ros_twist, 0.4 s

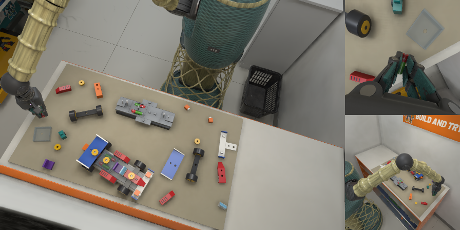R 716 -669 77, 0 0 -100, 63 -77 0, 13. Base. Camera 1020 -96 1083, -42 -1 -91, -26 96 11

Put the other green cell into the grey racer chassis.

twist: {linear: {x: -0.037, y: 0.086, z: 0.126}, angular: {x: 0.00, y: 0.00, z: 0.28}}
gripper: {position: 0.000}
cmd_vel: {linear: {x: 0.000, y: 0.000}, angular: {z: 0.000}}
